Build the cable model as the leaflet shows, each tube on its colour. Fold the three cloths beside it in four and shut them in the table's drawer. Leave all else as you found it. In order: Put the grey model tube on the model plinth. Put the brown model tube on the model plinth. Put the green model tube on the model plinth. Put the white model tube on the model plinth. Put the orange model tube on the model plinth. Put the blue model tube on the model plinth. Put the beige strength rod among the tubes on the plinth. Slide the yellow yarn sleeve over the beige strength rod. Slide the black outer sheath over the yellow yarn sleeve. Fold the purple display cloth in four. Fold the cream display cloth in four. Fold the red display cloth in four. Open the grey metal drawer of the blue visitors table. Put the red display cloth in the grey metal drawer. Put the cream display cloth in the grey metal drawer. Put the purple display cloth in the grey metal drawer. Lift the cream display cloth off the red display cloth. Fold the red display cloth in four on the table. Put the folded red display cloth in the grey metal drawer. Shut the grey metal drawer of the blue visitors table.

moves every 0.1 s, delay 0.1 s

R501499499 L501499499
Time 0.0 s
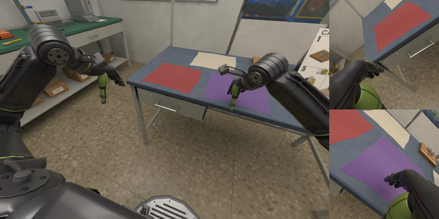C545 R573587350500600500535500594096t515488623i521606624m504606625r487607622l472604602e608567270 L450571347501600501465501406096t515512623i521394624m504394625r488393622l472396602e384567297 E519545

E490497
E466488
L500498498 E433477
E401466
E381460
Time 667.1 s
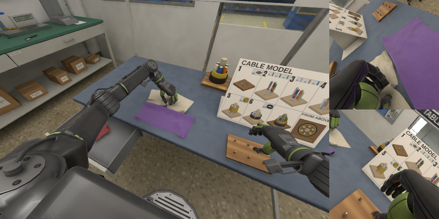C548 R585604303503594534510466594043t515518624i521576625m504576625r488576622l472578609e629559204 L506625377503600499409503542019t515467623i521434625m504433625r488437621l473435609e443581329 E522548

hold
Lt500503501
Li500498501m500499500
hold
L498502500t500503501
L497502500499500500500i501502500m500503500r500498500l500499500
L497501500t500498500m500501500r500501500l500501500
L497501500t501490497i500507498m500503499
L496501500500500499500t502482494i499510497m500504498l500502500
L496501500t502482494i499510497m500505499r500502500
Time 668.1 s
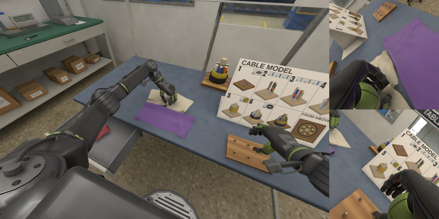C548 R585604303503594534510466594043t515518624i521576625m504576625r488576622l472578609e629559204 L506625378503600499409503542016t515465623i521436625m504434625r488437621l473435609e443581330 E522548

L497500500
L498500500499500499500i500507499m500503500r500502500l500502500
L498501500t501491496i500508498m500503499r500502500
L498501500t501490496r500503500l500503500
L497501500500500499500i500509497m500503499
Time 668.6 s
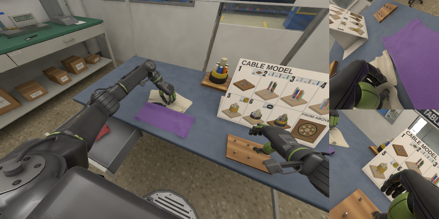C548 R585604303503594534510466594043t515518624i521576625m504576625r488576622l472578609e629559204 L505625378505600498409506541000t516455620i521440624m504439624r488440621l473438609e443581329 E522548

L496501500
L497501500t501489496l500501500
Li499510497r500502500
Lm500503500
L499502500t501489495l500501500
L499502500i499511496m500504499r500502500
Lt501488495l500502500
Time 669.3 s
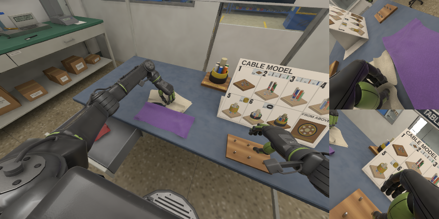C548 R585604303503594534510466594043t515518624i521576625m504576625r488576622l472578609e629559205 L504625379506600497409507541000t516455621i521440625m504440624r487442622l473441609e442581330 E522548

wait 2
L499500500i500512496
hold
L500499500
L500497500m501504499r500502499
L500495500
L500492501
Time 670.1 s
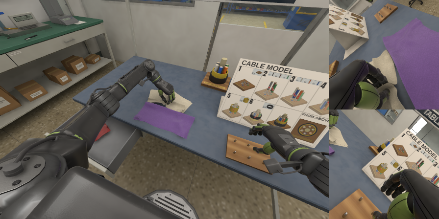C548 R585604303503594534510466594043t515518624i521576625m504576625r488576622l472578609e629559204 L504624379506600497409506541000t516455621i521440625m504440624r487443622l473442609e443581329 E522548

L500490502
L501488502t501487494
L501487502
L501486502
L500485502
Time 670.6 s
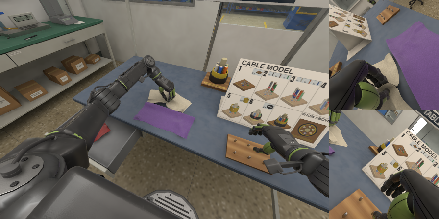C548 R585604303503594534510466594043t515518624i521576625m504576625r488576622l472578609e629558204 L504619380506600498409506541000t516455621i521440625m504440625r487443622l473442609e444578331 E522548

L500485502
L500487502
L501489502
L500493501
hold
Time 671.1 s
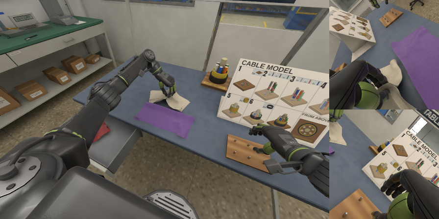C548 R585604303503594534510466594043t515518624i521576625m504576625r488576622l472578609e629558204 L505613381506600498409506541000t516455621i521440625m504440625r487443622l473442609e445575332 E522548

Lm500504498
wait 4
L500497499
L500495500
L500492501
L500490502
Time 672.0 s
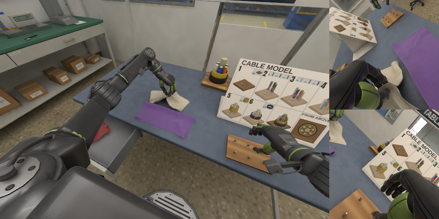C548 R585604303503594534510466594043t515518624i521576625m504576625r488576622l472578609e629558204 L505611382506600498409506541000t516455621i521440625m504440624r487444622l473442609e446573332 E522548

L501487502
L501486503
L501484503
L501485503
L501484503
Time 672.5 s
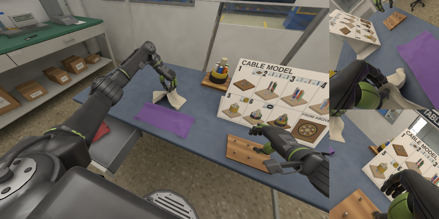C548 R585604303503594534510466594043t515518624i521576625m504576625r488576622l472578609e629558204 L506604384506600498409506541000t516455621i521440625m504440624r487444622l473442609e449569333 E522548

L500485502499500500500
L500484501
L500484501
L500484501
L499484500
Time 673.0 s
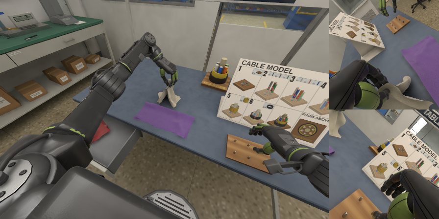C548 R585604303503594534510466594043t515518624i521576625m504576625r488576622l472578609e629558204 L506596385506600497409507541000t516455621i521440625m504440624r487444622l473442609e452563334 E522548

L499484499
L499484499
L499484498
L499484497
L498484497
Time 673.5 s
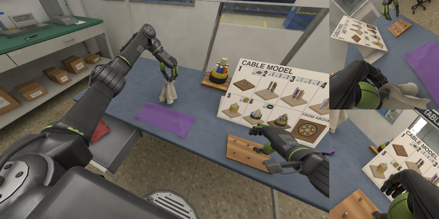C548 R585604303503594534510466594043t515518624i521576625m504576625r488576622l472578609e629558204 L506588384506600497409507541000t516455621i521440625m504440624r487444622l473442609e452559334 E522548

L498484497
L498485497500501499500
L498485496
L499486496
L499487497
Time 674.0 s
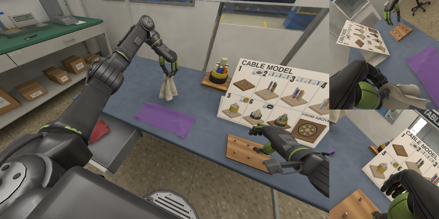C548 R585604303503594534510466594043t515518624i521576625m504576625r488576622l472578609e629558204 L506581383507600497410507542000t516455621i521440625m504440624r487444622l473442609e452556335 E522548

L498489497500501500500
L498491497
L499493498
L499495498
hold
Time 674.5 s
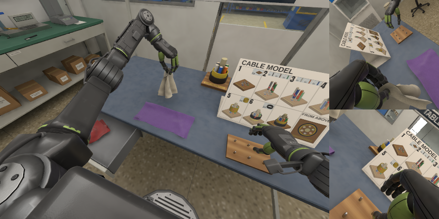C548 R585604303503594534510466594043t515518624i521576625m504576625r488576622l472578609e629558204 L506577382506600497410507543000t516455621i521440625m504440624r487444622l473442609e452554335 E522548

hold
L499499499
hold
hold
hold
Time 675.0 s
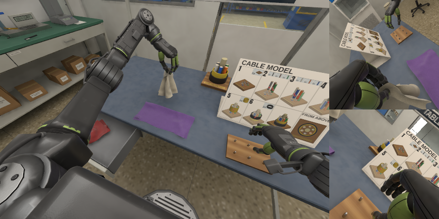C548 R585604303503594534510466594043t515518624i521576625m504576625r488576622l472578609e629558204 L505577382506600496410507543000t516455621i521440625m504440624r487444622l473442609e452554335 E522548

hold
L499498498
hold
hold
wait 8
L497499497e493500499
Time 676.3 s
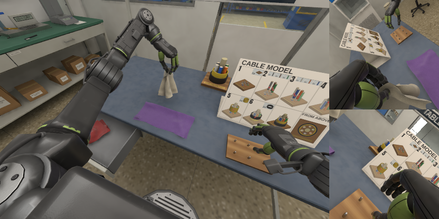C548 R585604303503594534510466594043t515518624i521576625m504576625r488576622l472578609e629558204 L505576382506600497410507543000t516455621i521440625m504440624r487444622l473442609e452554335 E522548

L496499493
L494498490
L493498487
L491498484500500500500
L490497481
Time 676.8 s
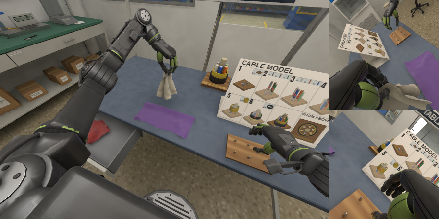C548 R585604303503594534510466594043t515518624i521576625m504576625r488576622l472578609e629558204 L503576378506600497410507543000t516455621i521440625m504440624r487444622l473442609e443559334 E522548

L488497478
L487497475
L486497473
L486497473
L487497474
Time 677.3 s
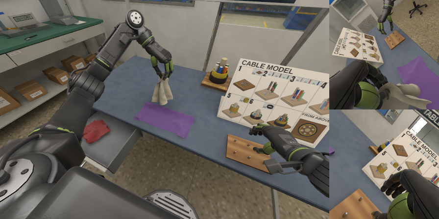C548 R585604303503594534510466594043t515518624i521576625m504576625r488576622l472578609e629558204 L496575366506600498410507543000t516455621i521440625m504440624r487444622l473442609e430566331 E522548

L487498474
L486499474
L486499474
L486499475
L485500475500501500500e478502489
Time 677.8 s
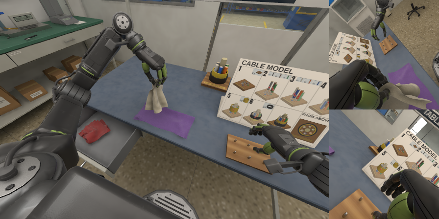C548 R585604303503594534510466594043t515518624i521576625m504576625r488576622l472578609e630558204 L489575352506600497410507543000t516455621i521440625m504440624r487444622l473442609e418570326 E522548

L485501475e476501487
L485502475
L485503475
L486502475
L486502474499501500500
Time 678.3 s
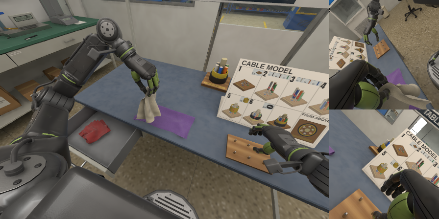C548 R585604303503594534510466594043t515518624i521576625m504576625r488576622l472578609e630559204 L482576341506600498410507544000t516455621i521440625m504440624r487444622l473442609e407571320 E522548

L485502474
L485503475
L485503475
L485505476500501500500
L485507476
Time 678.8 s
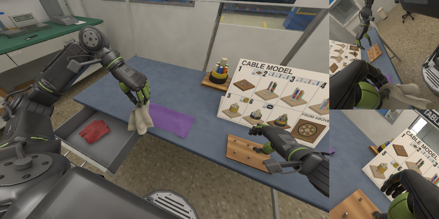C548 R585604303503594534510466594043t515518624i521576625m504576625r488576622l472578609e630559205 L473579326506600497411507544000t516455621i521440625m504440624r487444622l473442609e392568308 E522548

L486509477
L486512478
L487514480
L487516481
L487518483
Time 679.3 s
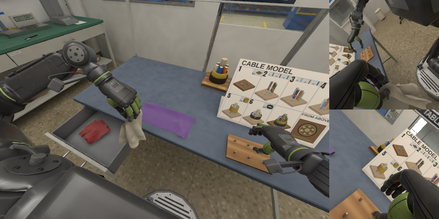C548 R585604303503594534510466594043t515518624i521576625m504576625r488576622l472578609e630559205 L466584316506600497411507545000t516455621i521440625m504440624r487444622l473442609e382558296 E522548

L488521485
L489523487
L490523489
L492522493
L494521496500500499500
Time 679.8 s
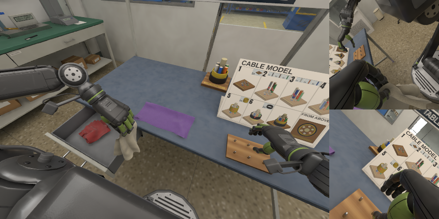C548 R585604303503594534510466594043t515518624i521576625m504576625r488576622l472578609e630559205 L460597308506600497411507545000t516455621i521440625m504440624r487444622l473442609e377537282 E522548

L495519498
L496517499
L497514499
L498511499
L499508500
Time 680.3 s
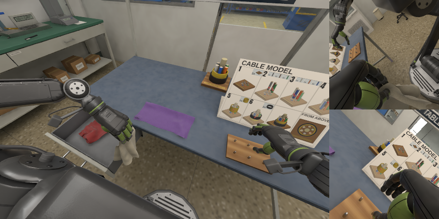C548 R585604303503594534510466594043t515518624i521576625m504576625r488576622l472578609e630559205 L458606307507600497411508545000t516455621i521440625m504440624r487444622l473442609e377537282 E522548

L499506500
hold
hold
hold
hold
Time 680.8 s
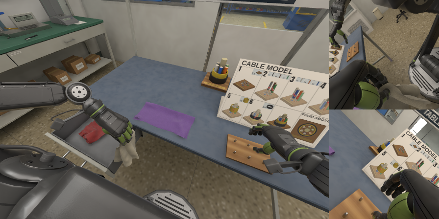C548 R585604303503594534510466594043t515518624i521576625m504576625r488576622l472578609e630559205 L457609307507600497411508545000t516455621i521440625m504440624r487444622l473442609e377537283 E522548

hold
L501499501
hold
L501500500
hold
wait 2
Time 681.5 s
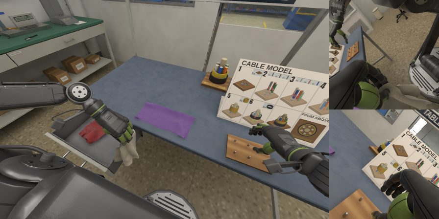C548 R585604303503594534510466594043t515518624i521576625m504576625r488576622l472578609e630559205 L458609307507600497411508545000t516455621i521440625m504440624r487444622l473442609e377538283 E522548

hold
hold
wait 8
L501501500499500499500
L501504500
L502507499
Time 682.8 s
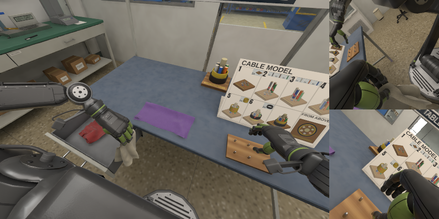C548 R585604303503594534510466594043t515518624i521576625m504576625r488576622l472578609e630559205 L458610307508600496411509545000t516455621i521440625m504440624r487444622l473442609e377539283 E522548

L502509499
L502512499499500499500
L501514499
L497514501499500498500
L493512503499500498500
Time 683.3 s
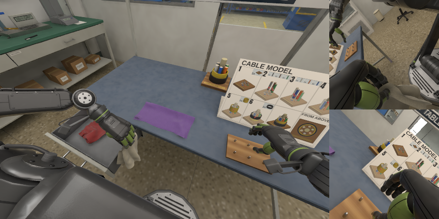C548 R585604303503594534510466594043t515518624i521576625m504576625r488576622l472578609e630559205 L458617307510599495411511545000t516455621i521440625m504440624r487444622l473442609e377542285 E522548

L489508505499500498500
L487506506
L486504506500500498500
L485503506499500498500
L485502507499500498500
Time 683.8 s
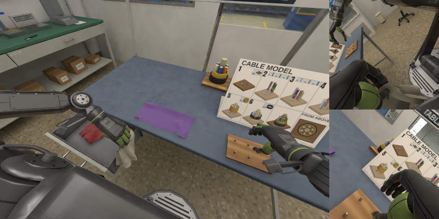C548 R585604303503594534510466594043t515518624i521576625m504576625r488576622l472578609e630559205 L451620310514599493412515545000t516455621i521440625m504440624r487444622l473442609e377541284 E522548

L485502507499500498500
L485501506499500498500
L485501506499500498500
L485502506498500498500
L486503507498500497500
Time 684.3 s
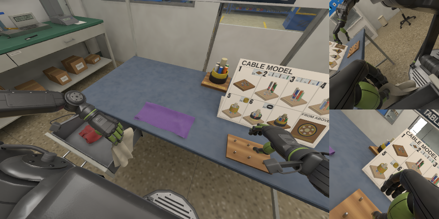C548 R585604303503594534510466594043t515518624i521576625m504576625r488576622l472578609e630559205 L443622314518598491413520544000t516455621i521440625m504440624r487444622l473442609e377540283 E522548

L486504507499500497500
L486505506499500498500
L487506505499500498500
L487507505499500498500
L487508505499500498500
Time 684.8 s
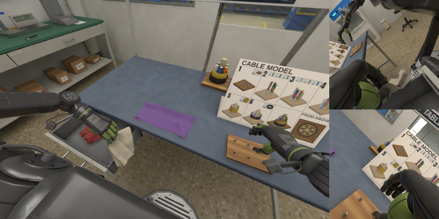C548 R585604303503594534510466594043t515518624i521576625m504576625r488576622l472578609e630559205 L436625317523597488414526544000t516455621i521440625m504440624r487444622l473442609e377542284 E522548

L488509506499500498500
L489510505499500498500
L489511504
L490512504
L492511504500500500500
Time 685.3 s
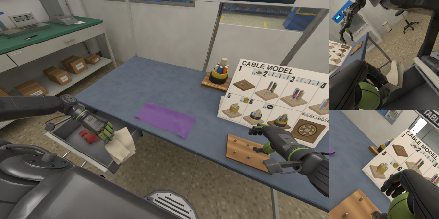C548 R585604303503594534510466594043t515518624i521576625m504576625r488576622l472578609e630559205 L430631320526596487415529543000t516455621i521440625m504440624r487444622l473442609e377546286 E522548

L493510503
L494508502
L496506501
L497504501499500500500
L499502501
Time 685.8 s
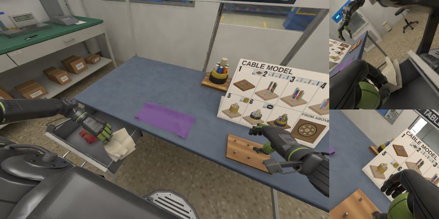C548 R585604303503594534510466594043t515518624i521576625m504576625r488576622l472578609e630559205 L427635321526596486415530543000t516455621i521440625m504440624r487444622l473442609e377550288 E522548

hold
hold
hold
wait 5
L500501499
L500503499
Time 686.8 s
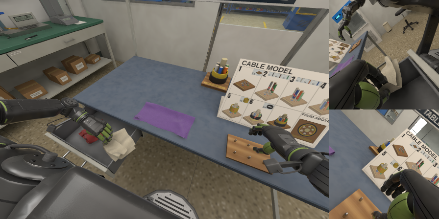C548 R585604303503594534510466594043t515518624i521576625m504576625r488576622l472578609e630559205 L427636322526596486415530543000t516455621i521440625m504440624r487444622l473442609e377550288 E522548

L501506499500500499500
L501508500
L501510500
L501511500
L501512499501501500500
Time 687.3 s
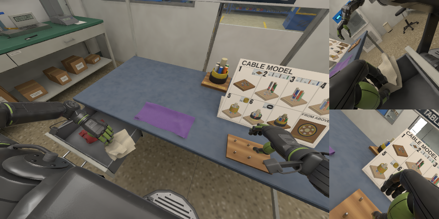C548 R585604303503594534510466594043t515518624i521576625m504576625r488576622l472578609e630559205 L427640322527595486415531543000t516455621i521440625m504440624r487444622l473442609e378553289 E522548

L500513499
L500513500500500500500
L500513500
L500512500
L499512500
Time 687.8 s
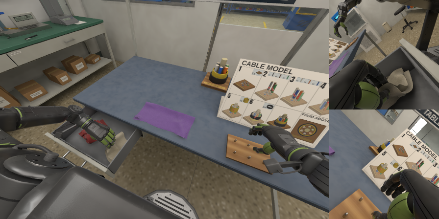C548 R585604303503594534510466594043t515518624i521576625m504576625r488576622l472578609e630559205 L427648322527595486415531543000t516455621i521440625m504440624r487444621l473442609e379559291 E522548

L498512501
L496511501
L494510502
L492508503500500499500
L491506504
